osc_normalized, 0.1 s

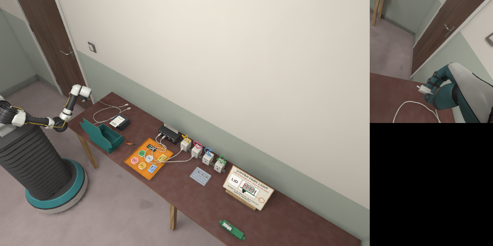R 536 -182 247, 5 12 -99, 39 91 13, 6, tips 15 36 125, 24 58 126, 6 55 125, -10 43 56, -22 42 51. Base. Camera -165 -1634 1617, 55 35 -76, 58 -81 4

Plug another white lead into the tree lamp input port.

[0.037, 0.012, 0.161, 0.043, -0.034, -0.036, 1.00, 0.000, 0.000, 0.000, 0.000, 0.000, 0.000, 0.000, 0.000, 0.000, 0.000, 0.000, 0.000, 0.000, 0.000, 0.000, 0.000, 0.000, 0.000]
